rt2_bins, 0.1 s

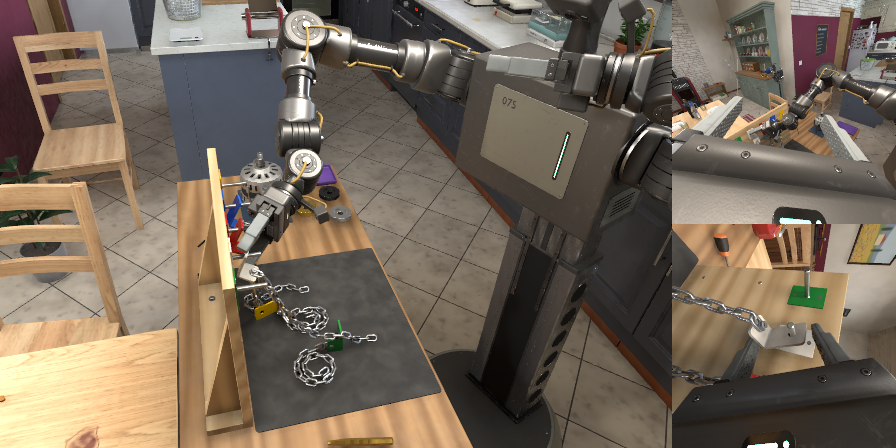R 703 -123 288, 83 44 -34, 15 40 90, 74. L 385 96 637, 44 -90 -7, -86 -39 -33, 110. Base. Camera 967 529 872, -46 -66 -60, -83 56 2

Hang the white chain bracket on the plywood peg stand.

0 122 126 130 128 128 128 84 128 128 128 128 128 128 0 128 128 128
